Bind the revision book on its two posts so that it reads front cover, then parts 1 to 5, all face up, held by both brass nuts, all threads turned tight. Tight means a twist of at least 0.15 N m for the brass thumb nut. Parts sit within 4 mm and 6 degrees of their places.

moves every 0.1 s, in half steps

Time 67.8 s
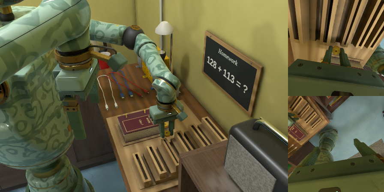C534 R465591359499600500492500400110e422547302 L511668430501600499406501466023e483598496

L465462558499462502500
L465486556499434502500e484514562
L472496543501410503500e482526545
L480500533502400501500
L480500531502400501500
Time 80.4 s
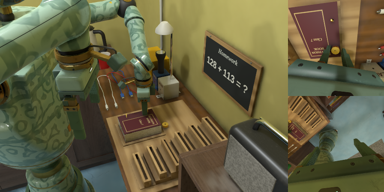C534 R465591359499600500492499400110e422547302 L491671467501600499501501600035e474579529

hold
hold
L498498499500450500500
L498498499500400500500
L498500499500382500500
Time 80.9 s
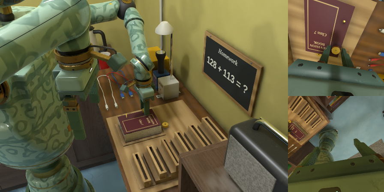C534 R464591359499600500492500400110e422547302 L491670467501600499456501590035e474581530

L500500500500380500500
L500500500500380500500
L500500500500380500500
L500500500500382500500
L500498500500380500500
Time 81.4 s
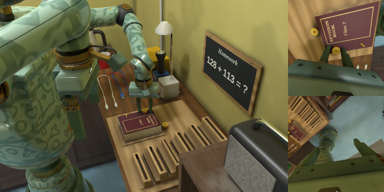C534 R465591359499600500492500400110e422547302 L491671467501600499400501499035e472589532

L498498499500380500500e491522507
L498500499500380500500
L500500500500382500500
L499500502500380500500
L498500499500382500500
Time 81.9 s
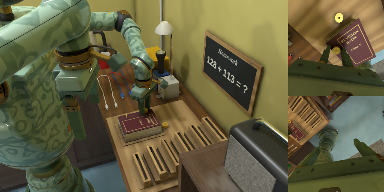C534 R465591359499600500492500400110e422547302 L491671467501600499458499409035e469596534

L498500499500382500500
L500500500500380500500
L500500500500380500500
L498500499500382500500
L498498499500382500500
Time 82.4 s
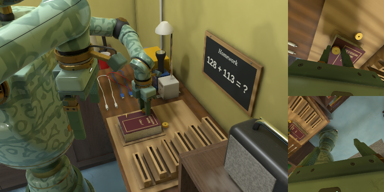C534 R465591359499600500492500400110e422547302 L491671467501600499563498423035e465604535

L500498500500382500500
L501500498500382500500
L499500497499382502500
L498500499499380502500
L500500500500380500500
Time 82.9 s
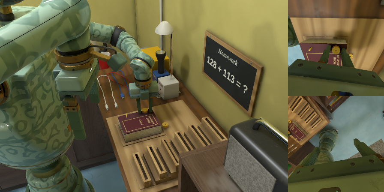C534 R465591359499600500492500400110e422547302 L491671467501600499597499523035e462613534

L500500500500390500484
L498500499500432500500
L498500499500476500500
hold
L498500499500508500500
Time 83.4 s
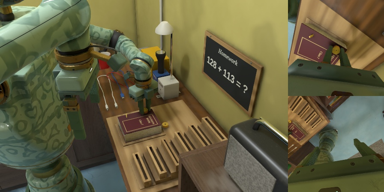C534 R465591359499600500492499400110e422547302 L491671467502600499580499561023e460618533

L498500499500550500494
L498500499500596500500
L500500500500616500500e519460507
L499500502500618500500
L499500502501618498500
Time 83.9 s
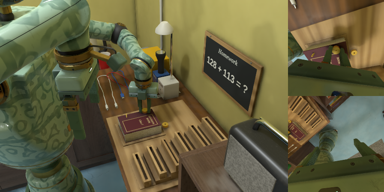C534 R464591359499600500492499400110e422547302 L491671467501600499596499473023e463610535

L499500502501618498500
L499500502501618498500
L499500502501620498500
L500500500501618498500
L502500501501618498500
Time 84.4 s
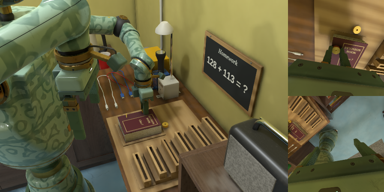C534 R464591359499600500492499400110e422547302 L491671467501600499519499402023e467602535

L502500501501620498500
L502500501501620498500
L502500501501620498500
L500500500501620498500
L500500500501618498500
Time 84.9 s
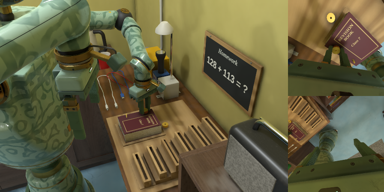C534 R464591359499600500492499400110e422547302 L491671467501600499419500441023e470594534

L500500500500618500500
L500500500500618500500
L500500500500620500500e512466491
L500500500500620500500
L500500500500618500500
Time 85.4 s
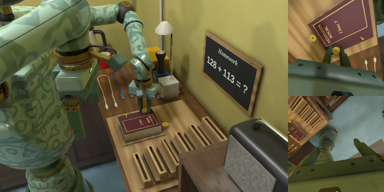C534 R464591359499600500492499400110e422547302 L491671467501600499412501547023e473586531

L499500502500618500500
L499500502500620500500
L499500502500620500500
L499500502500610500512
L499500502500570500500
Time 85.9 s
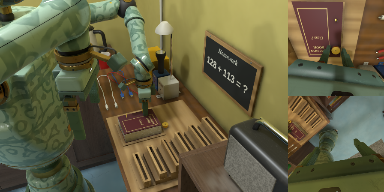C534 R465591359499600500492500400110e422547302 L491671467501600499496501600035e475579528

hold
hold
L500500500500492500500
L498500499500450500500
L498498499500406500500
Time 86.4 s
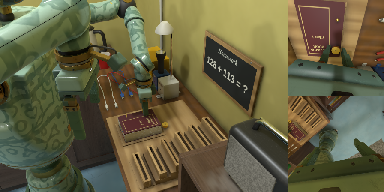C534 R465591359499600500492500400110e422547302 L491671467501600499476501597035e474580529

L498498499500386500500
L500500500500380500500
L500500500500380500500
L500500500500382500500
L500500500501380498500
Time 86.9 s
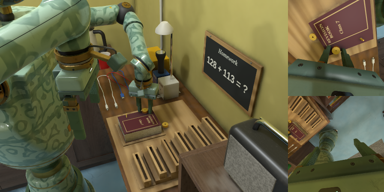C534 R465591359499600500492500400110e422547302 L491671467501600499402501521035e472587532

L500500500501380498500
L498498499500382500500
L498498499498380499500
L500500500500382500500
L500500500500382500500
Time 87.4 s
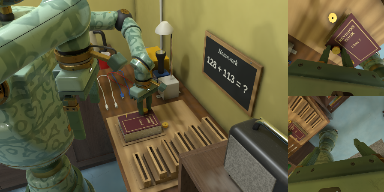C534 R464591359499600500492500400110e422547302 L491671467501600499438500421035e469595534

L498500499500382500500
L498500499500380500500e490524505
L500500500500382500500
L500500500500382500500
L498500499500382500500
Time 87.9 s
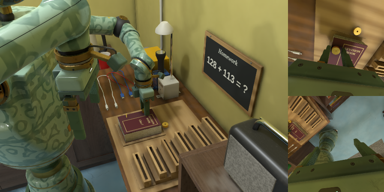C534 R465591359499600500492500400110e422547302 L491671467501600499544499410035e467602535

L498498499500380500500
L498498499500380500500
L500500500500380500500
L500500500500382500500
L498500499500380500500
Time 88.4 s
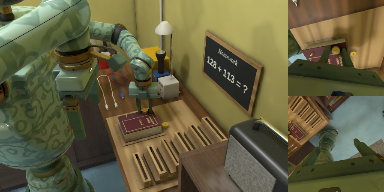C534 R465591359499600500492500400110e422547302 L491671467501600499600499501035e463611534

L499500497499382502500
L500500500499390502483
L500500500500430500500
hold
L498500499500496500500
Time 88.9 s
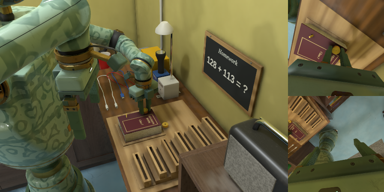C534 R464591359499600500492499400110e422547302 L491671467501600499579500561025e460617533

L498500499500500500492
hold
hold
L498500499500550500500
L498500499500600500500
L500500500501620498500
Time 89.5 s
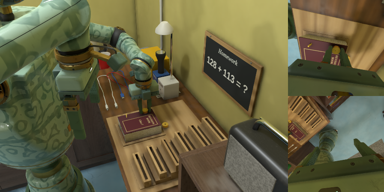C534 R464591359499600500492499400110e422547302 L491671467501600499598499518025e461614534

L500500500501620498500
L499500502501620498500
L499500502501618498500
L499500502501618498500
L500500500501618498500e515464501
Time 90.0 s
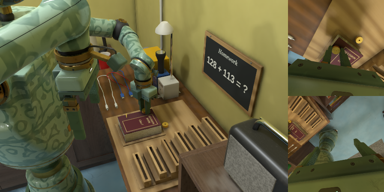C534 R464591359499600500492499400110e422547302 L491671467501600499559499419025e465606535

L500500500501618498500
L500500500501618498500
L500500500500620500500
L500500500500620500500
L500500500500620500500
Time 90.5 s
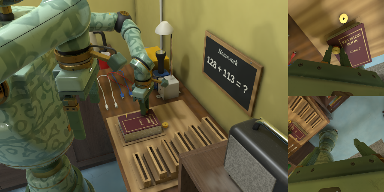C534 R464591359499600500492499400110e422547302 L491671467501600500453500412025e469597534

L500500500500618500500
L500500500500618500500
L500500500500618500500
L500500500500618500500
L500500500500618500500
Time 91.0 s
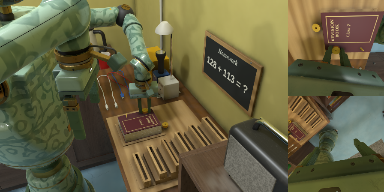C534 R464591359499600500492499400110e422547302 L491671467501600499400501504025e471590532

L500500500500620500500e512466491
L499500502500618500500
L499500502500618500500
L499500502500620500500
L499500502500618500500
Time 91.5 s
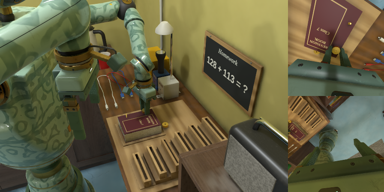C534 R465591359499600500492500400110e422547302 L491671467501600499460501591025e474582530

L499500502501610498510
L499500502501570498500
L499500502500526500500
hold
L500498500500492500500
